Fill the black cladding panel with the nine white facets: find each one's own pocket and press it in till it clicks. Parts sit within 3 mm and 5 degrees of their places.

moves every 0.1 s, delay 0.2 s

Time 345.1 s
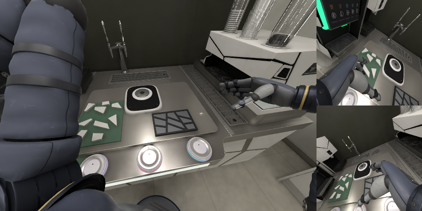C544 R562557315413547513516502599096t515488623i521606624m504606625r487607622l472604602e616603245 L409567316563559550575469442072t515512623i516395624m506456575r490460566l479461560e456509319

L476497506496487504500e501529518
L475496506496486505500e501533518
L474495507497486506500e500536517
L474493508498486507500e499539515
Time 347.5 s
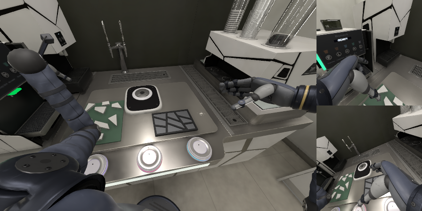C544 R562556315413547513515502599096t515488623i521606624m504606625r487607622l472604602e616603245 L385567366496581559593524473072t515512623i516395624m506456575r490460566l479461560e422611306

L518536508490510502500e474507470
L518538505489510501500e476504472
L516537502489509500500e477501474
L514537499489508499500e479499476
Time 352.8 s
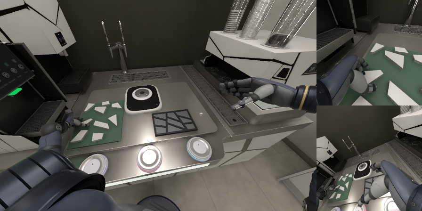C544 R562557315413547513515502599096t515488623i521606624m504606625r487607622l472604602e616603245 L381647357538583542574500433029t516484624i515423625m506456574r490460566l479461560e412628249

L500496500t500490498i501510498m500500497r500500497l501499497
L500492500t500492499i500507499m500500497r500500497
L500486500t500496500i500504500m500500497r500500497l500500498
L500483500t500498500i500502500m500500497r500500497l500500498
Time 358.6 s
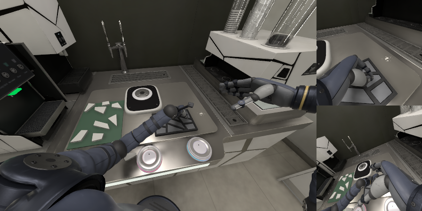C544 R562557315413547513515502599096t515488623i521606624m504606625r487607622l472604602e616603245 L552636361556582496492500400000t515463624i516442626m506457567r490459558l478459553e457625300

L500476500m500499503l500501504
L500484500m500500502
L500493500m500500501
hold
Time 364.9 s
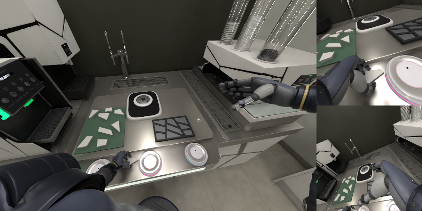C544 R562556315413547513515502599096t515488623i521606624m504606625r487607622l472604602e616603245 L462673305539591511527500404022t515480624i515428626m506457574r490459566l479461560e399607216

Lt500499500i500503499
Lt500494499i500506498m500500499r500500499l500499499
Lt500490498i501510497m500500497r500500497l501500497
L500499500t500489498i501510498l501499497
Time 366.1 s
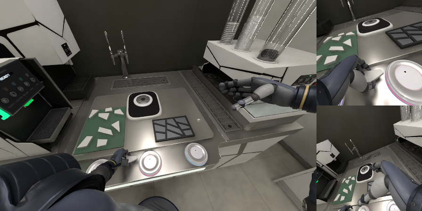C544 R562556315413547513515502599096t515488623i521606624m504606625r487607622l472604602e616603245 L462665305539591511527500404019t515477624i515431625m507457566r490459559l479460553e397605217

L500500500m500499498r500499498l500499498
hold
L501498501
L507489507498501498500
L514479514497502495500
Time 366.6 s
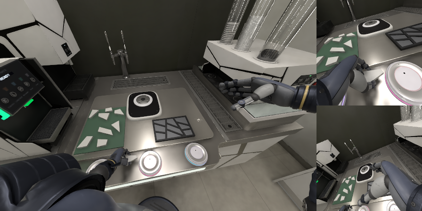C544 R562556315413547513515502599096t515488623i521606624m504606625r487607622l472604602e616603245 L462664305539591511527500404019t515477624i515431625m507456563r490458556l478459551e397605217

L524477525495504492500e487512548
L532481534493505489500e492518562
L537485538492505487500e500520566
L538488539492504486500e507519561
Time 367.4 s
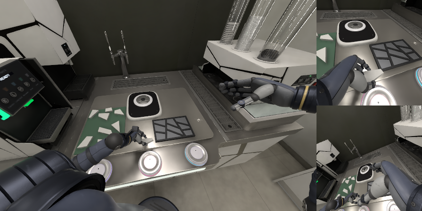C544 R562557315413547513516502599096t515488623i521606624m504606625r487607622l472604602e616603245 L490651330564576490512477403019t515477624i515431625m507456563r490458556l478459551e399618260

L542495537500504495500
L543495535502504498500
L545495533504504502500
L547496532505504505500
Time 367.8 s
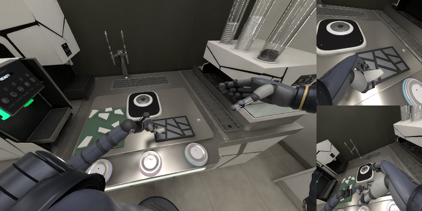C544 R562557315413547513516502599096t515488623i521606624m504606625r487607622l472604602e616603244 L508649345569571485504475403019t515477624i515431625m507456563r490458556l478459551e414625277

L548498530507504507500
L550499527509505509500
L552501522510505511500
L553505516510504513500
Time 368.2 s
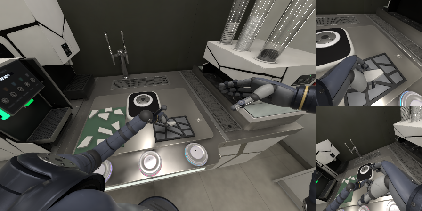C544 R562557315413547513516502599096t515488623i521606624m504606625r487607622l472604602e616603244 L528648358561578487499485401019t515477624i515431625m507456563r490458556l478459551e435627292

L552515507509504513500e550496516
L547522499508504511500e543497508
L531524496507503508500
L514520497505503505500
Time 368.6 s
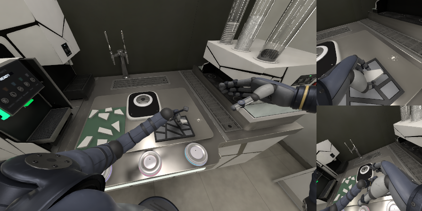C544 R562557315413547513516502599096t515488623i521606624m504606625r487607622l472604602e616603245 L549654362545589494494496400019t515477624i515431625m507456563r490458556l478459551e456625300

L503513498
hold
L499501499
hold
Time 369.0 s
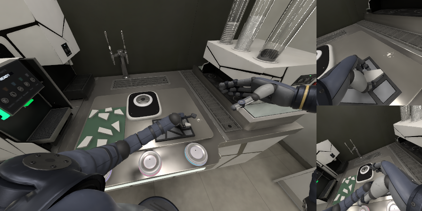C544 R562556315413547513515502599096t515488623i521606624m504606625r487607622l472604602e617603245 L552659362541591497491500400019t515477624i515431625m507456563r490458556l478459551e460626299

L500501500
L499503500500500499500
L498506500
L498507500500500499500
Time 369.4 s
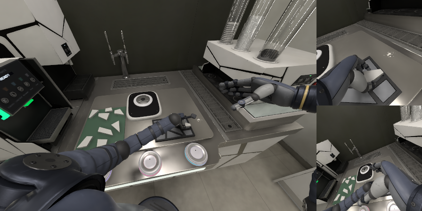C544 R562557315413547513515502599096t515488623i521606624m504606625r487607622l472604602e616603245 L552660362541591497491500400019t515477624i515431625m507456563r490458556l478459551e459626299

L499507500
L500505500
L500503500t501491498i501509498r499499500
L500502500t500497500i500503500r500499500
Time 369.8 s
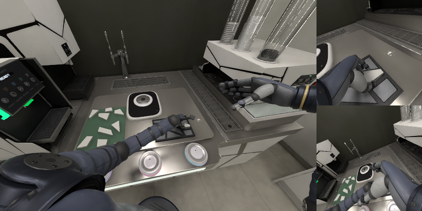C544 R562556315413547513515502599096t515488623i521606624m504606625r487607622l472604602e616603245 L552663362542591497491501400019t515477624i515431625m507456563r490458556l478459551e459626298

Lt500501500i500499500r500501500
Lt500502500i500498500r500501500
Lt499503500i500498500
Lt499503500
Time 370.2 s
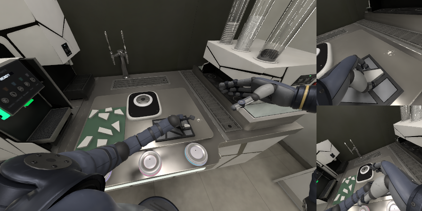C544 R562556315413547513515502599096t515488623i521606624m504606625r487607622l472604602e616603245 L552663362542591497491501400021t516478624i515428626m507456563r490458556l478459551e459626298

hold
hold
hold
Lt499502500
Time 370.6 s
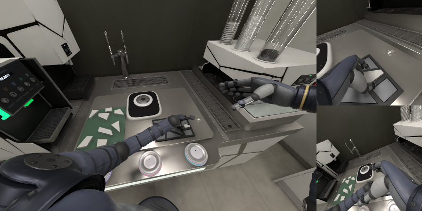C544 R562556315413547513515502599096t515488623i521606624m504606625r487607622l472604602e616603245 L552663362542591497491501400023t515480624i515427626m507456563r490458556l478459551e459626298

Li500499499
L500495500
L500489500t499497501i500505500m500501511r500501510l501502509
L501488501t500489501i500510501
L500493501t500488500i500510500r500501508
Lt500488500i500508500
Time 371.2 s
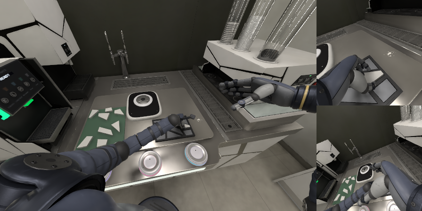C544 R562556315413547513515502599096t515488623i521606624m504606625r487607622l472604602e616603245 L552660362542591497491500400018t515477625i515431626m507457572r490460564l479461558e459626298

L500501501t501495499i501506499r499500500
L500504500t500499500i500503500r499500500
L500505500t500498499i500502499r500499500
L500506500t501493498i501506498m500500499r500500499l500500499
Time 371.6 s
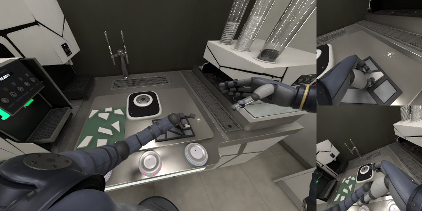C544 R562556315413547513515502599096t515488623i521606624m504606625r487607622l472604602e616603245 L552660362542591497491501400004t515467624i516440625m507457574r490460566l479461560e459626298

L500506500t500499500i500501500m499500500r501500500l500501500
L500506500t500495499i500504500m500500499r500500499l500500499
Lt500492497i501507498m500500497r500500497l500500497
Lt500489496i502510496l501500497
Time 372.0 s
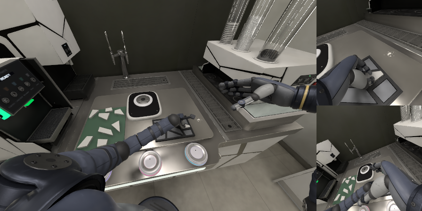C544 R562556315413547513515501599096t515488623i521606624m504606625r487607622l472604602e617603245 L552661363543590497491501400000t516465624i516443625m506457573r490460566l479461559e460626299

Lt500490497i501507497m500500497r500500497l501499497
L498502501500499500500m500500497r500500497l501499498
L490493503500494499500m500500497l500500498
L479483506500489499500r500500498l500500498
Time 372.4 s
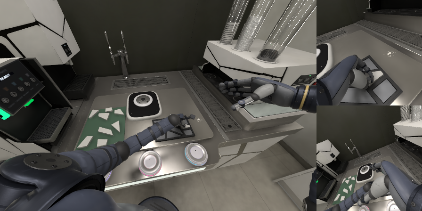C544 R562556315413547513515502599096t515488623i521606624m504606625r487607622l472604602e616603245 L552661362543590497492500400000t517460622i517449623m506456570r490460562l479460555e459626298

L465479509500485499500t499503501i499495501m500501500r500499500l501500500e483502497
L454481511500482499500t498520502i498478503m500501503r500500503l500500503e477502496
L449485512500480499500t499532502i498468502m500502504r500500504e476503493
L448489513500480499500t500528501i499472501r500500504
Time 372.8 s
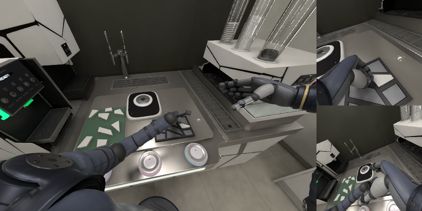C544 R562557315413547513515502599096t515488623i521606624m504606625r487607622l472604602e616603245 L538654366544590506512500401000t516465623i516442624m507457569r490460561l479460555e452628296

L447492513500481499500t500516500m500500502r500500502l500500502
L447494513500481499500m500498503r500500502
L447495513501480499500t500502500
L447495513501480499500l500500501e482500494
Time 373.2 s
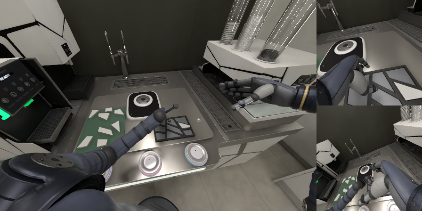C544 R562557315413547513515502599096t515488623i521606624m504606625r487607622l472604602e616603245 L516650372542589518540500408041t515492624i515414625m507458573r490460565l479460558e443629292

L448496513501481499500e482499496
L448497514501480499500l500501501e485499496
L448499513500480499500
L448498513501481499500
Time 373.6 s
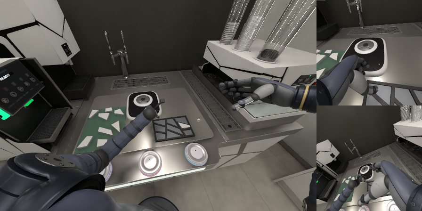C544 R562556315413547513515502599096t515488623i521606624m504606625r487607622l472604602e616603245 L493648378537588531565500424043t515493625i515414625m507456575r490460566l478461559e436629289

L448499513501481500500
L447499514501480500500e491497500
L447501514501480500500e491496502
L448501514501480500500e493496503
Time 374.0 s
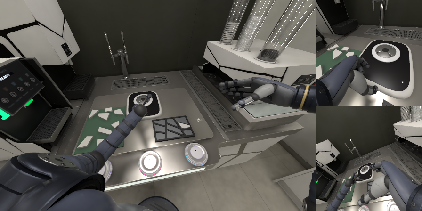C544 R562556315413547513515502599096t515488623i521606624m504606625r487607622l472604602e616603245 L470648385527587542584500445043t515493625i515414625m507456575r490460566l478461560e432629288

L448502513501480500500e495496504
L449501514502480500500e496495506
L449502514502481500500
L449503514501481500500
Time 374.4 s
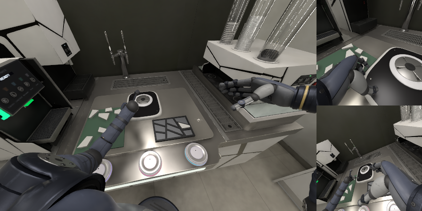C544 R562557315413547513515502599096t515488623i521606624m504606625r487607622l472604602e616603245 L448648391515586550596500472043t515493625i515414625m507456575r490460566l478461560e429627290

L449504514501480500500
L449505514502480500500
L449506514502480500500e499489518
L449508514501480501500e499485520
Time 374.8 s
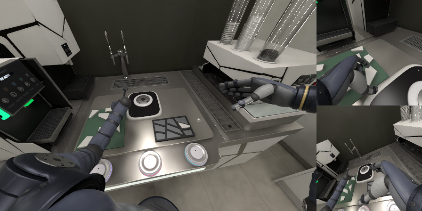C544 R562557315413547513516502599096t515488623i521606624m504606625r487607622l472604602e616603245 L425650397500585553600500500043t515493625i515414625m507456575r490460566l478461560e430624295

L450512514501481501500
L454515513501481501500
L467515509501484501500
L482514505501489501500
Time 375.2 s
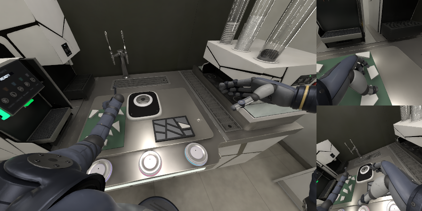C544 R562557315413547513516502599096t515488623i521606624m504606625r487607622l472604602e616603245 L403655404484584552596500529043t515493625i515414625m507456575r490460566l478461560e431617305

L494509502501494500500
hold
hold
hold
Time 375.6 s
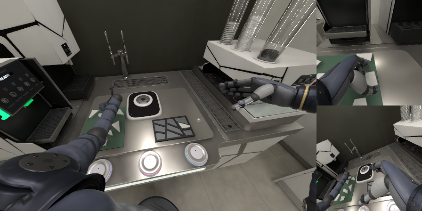C544 R562557315413547513516502599096t515488623i521606624m504606625r487607622l472604602e616603244 L398659405479583551592500539043t515493625i515414625m507456575r490460566l478461560e433613310

L500508500
L500514500500501500500t500497500i500504500
L501515500t500496500i500505500
L500511499i500505500
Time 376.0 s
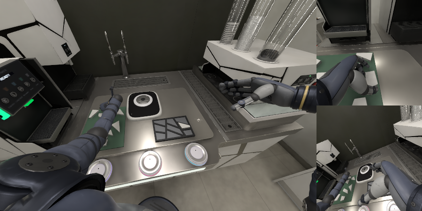C544 R562557315413547513516502599096t515488623i521606624m504606625r487607622l472604602e616603245 L398662405479583552592500538042t515492625i515415625m507456575r490460566l478461560e434613310

L500507499t500496500i500505500
L500504499i500505500
Lt500497500i500505500
Lt500499500i500502500
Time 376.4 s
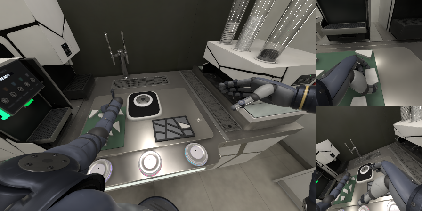C544 R562557315413547513515502599096t515488623i521606624m504606625r487607622l472604602e616603245 L398665405479583552593500538034t515488625i515421625m507456575r490460566l478461560e435613310

Lt500494499i501506499m500500498r500500499l501499499
Lt500489499i501511499m500500497r500500497l501500497
L500497500t500488499i501513499m500500497l501500497
L500492500t500486498i501514498m500500497r500500497l501500497
L500486500i501514498m500500497r500500497l501500497
L500483500m500500497r500500497
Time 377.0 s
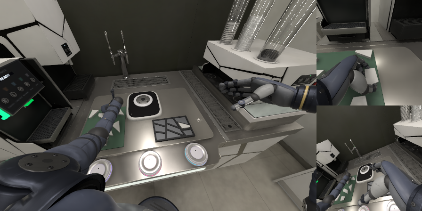C544 R562557315413547513515502599096t515488623i521606624m504606625r487607622l472604602e616603245 L398664405479583552593500538032t515487624i515423626m507456571r490460563l479461557e434614310

L500488500m500500497r500500497l500500498
hold
Lm500500497r500499497l500499498
hold
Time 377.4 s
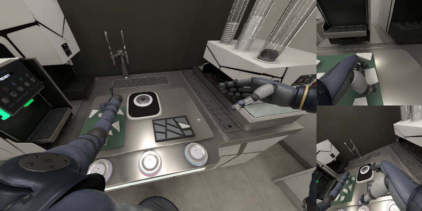C544 R562557315413547513515502599096t515488623i521606624m504606625r487607622l472604602e616603245 L398660405479583552593500538032t515487624i515423626m507456567r491460559l479461553e434614309

L500499500t501486499m500500497
Lr499499499l500499499
L503496499500503501500
L508489497500508501500m500499499r499499499
L516485493500513500500
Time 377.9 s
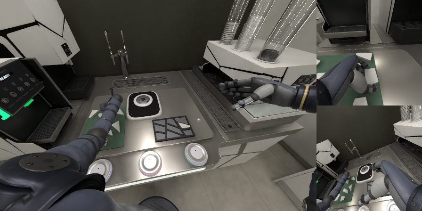C544 R562557315413547513515502599096t515488623i521606624m504606625r487607622l472604602e616603245 L399659405479583552593500536032t515487624i515423626m507456564r490459557l479459552e433614309

L524486489500517500500m500499499r500499499l500499499
L530489488500520500500e483515472
L533491488500520500500e484512474
L533493488500520500500e486509476
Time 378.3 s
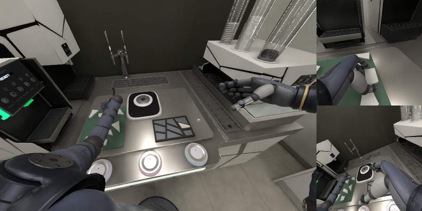C544 R562557315413547513515502599096t515488623i521606624m504606625r487607622l472604602e616603245 L409653401492583555599501514033t515487624i515423626m507455563r490458556l478458551e427621298

L533495488500520499500
L533495489500520499500
L533495489500520500500
L533496488500520500500
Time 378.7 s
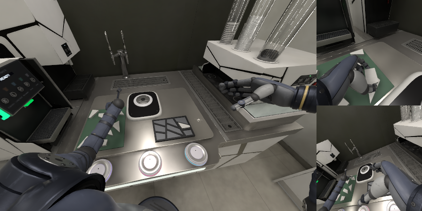C544 R562557315413547513515502599096t515488623i521606624m504606625r487607622l472604602e616603245 L424651396508583555599500485033t515487624i515423626m507455563r490458556l478458551e422624289

L533497488500520500500e486500486
L533497489500520499500e486498489
L533497489500520499500e488497491
L533497489500519500500e489497492
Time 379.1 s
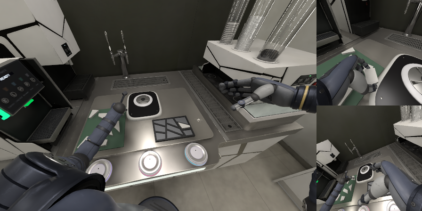C544 R562557315413547513515502599096t515488623i521606624m504606625r487607622l472604602e616603245 L439649391524583550590500456033t515487624i515423626m507455563r490458556l478458551e417625283

L533498489500520500500
L533498489500520499500
L533499489500520499500
L534499490500520500500
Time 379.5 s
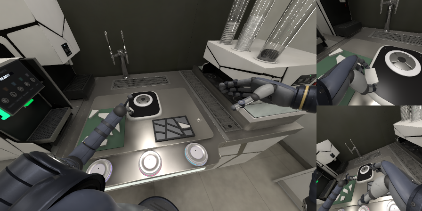C544 R562557315413547513515502599096t515488623i521606624m504606625r487607622l472604602e616603245 L453648386537583541574500433033t515487624i515423626m507455563r490458556l478458551e413623280

L533498490500520500500
L534499489500520500500e492492505
L534499489500520499500e492491507
L534499490500520499500e495492509
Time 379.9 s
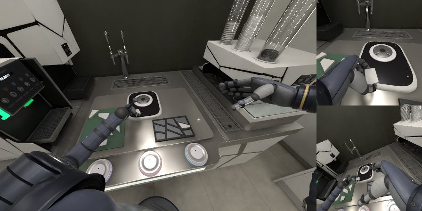C544 R562557315413547513515502599096t515488623i521606624m504606625r487607622l472604602e616603245 L468648380548583529551500414033t515487624i515423626m507455563r490458556l478458551e410621281

L534499490500519500500e497493511
L534500490500519500500
L534500490500520499500
L534500490499520499500
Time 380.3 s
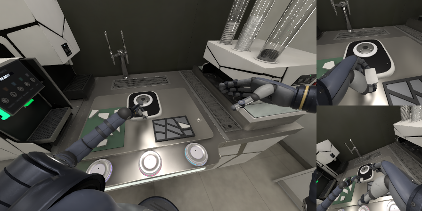C544 R562557315413547513516502599096t515488623i521606624m504606625r487607622l472604602e616603245 L483648375554583514525500403033t515487624i515423626m507455563r490458556l478458551e409618285

L534501490499520500500
L535501490500520500500
L535501490500520500500
L535501490500520499500
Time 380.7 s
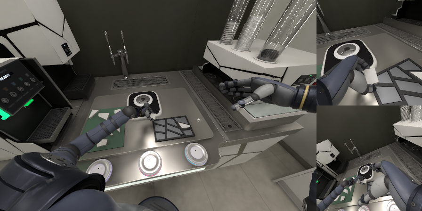C544 R562556315413547513516502599096t515488623i521606624m504606625r487607622l472604602e616603245 L498648370556583497495500400033t515487624i515423626m507455563r490458556l478458551e411616292

L535501490500520499500
L535502489500519500500
L535502490500519500500
L536502490500520500500
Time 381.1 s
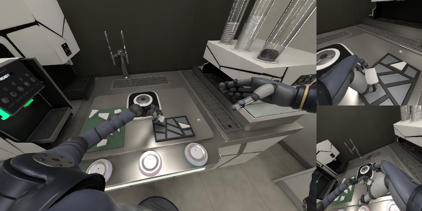C544 R562556315413547513516502599096t515488623i521606624m504606625r487607622l472604602e616603245 L513649365552583481466500406033t515487624i515423626m507455563r490458556l478458551e417614300

L536502490500520500500
L536503489500520500500
L536504489500519499500
L536504489500519499500
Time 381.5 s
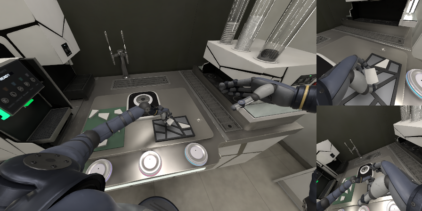C544 R562557315413547513516502599096t515488623i521606624m504606625r487607622l472604602e616603245 L528650360545583466440500420033t515487624i515423626m507455563r490458556l478458551e429614307

L535505489500520500500
L535506490500520500500
L536507490500519500500
L535509489500519500500
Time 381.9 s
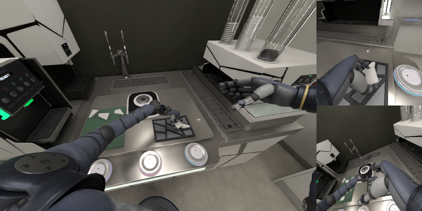C544 R562556315413547513516502599096t515488623i521606624m504606625r487607622l472604602e616603245 L543653355533582454420500440033t515487624i515423626m507455563r490458556l478458551e446613313

L534512490500520500500
L528513492500517500500
L518512494500513500500
L507509497501508500500
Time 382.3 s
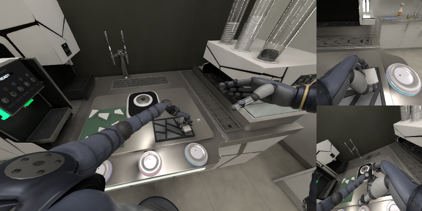C544 R562557315413547513516502599096t515488623i521606624m504606625r487607622l472604602e616603245 L556657351520582446406500465033t515487624i515423626m507455563r490458556l478458551e467609316

L501504500501504500500
hold
hold
hold
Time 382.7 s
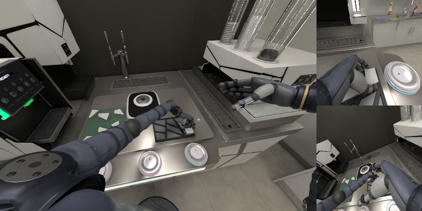C544 R562556315413547513515502599096t515488623i521606624m504606625r487607622l472604602e616603245 L558660350515582445404500473033t515487624i515423625m507455563r490458556l478458551e473607316

L500503500
L500506500500500499500
L499507500
L499506500
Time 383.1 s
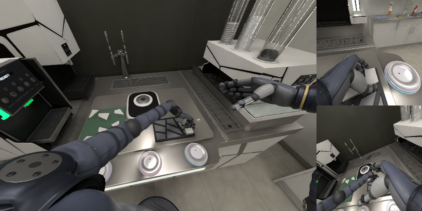C544 R562557315413547513515502599096t515488623i521606624m504606625r487607622l472604602e616603245 L558661350516582446404500472033t515487624i515423626m507455563r490458556l478458551e473607316

L500504500
Lt501489499i501510499r500499500
L500501500t500496500i500504500r500499500
Lt500501500i500499500r500501500
